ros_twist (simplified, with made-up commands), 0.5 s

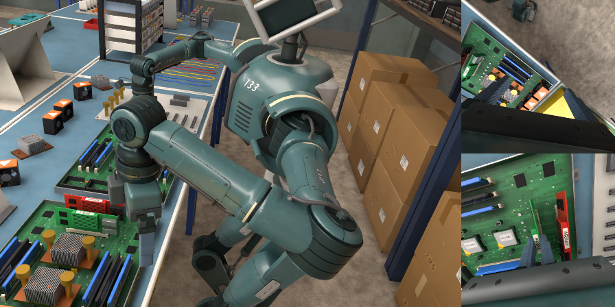R 394 -271 66, 0 0 -100, -21 -98 0, 11. L 351 408 219, 0 0 -100, -26 97 0, 110. Base. Camera 312 913 679, -16 -85 -50, -99 12 12

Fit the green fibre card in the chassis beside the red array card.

right_twist: {linear: {x: 0.000, y: 0.000, z: 0.000}, angular: {x: 0.00, y: 0.00, z: 0.00}}
right_gripper: {position: 0.022}
left_twist: {linear: {x: 0.000, y: 0.000, z: 0.000}, angular: {x: 0.00, y: 0.00, z: 0.00}}
left_gripper: {position: 0.110}
cmd_vel: {linear: {x: 0.000, y: 0.000}, angular: {z: 0.000}}
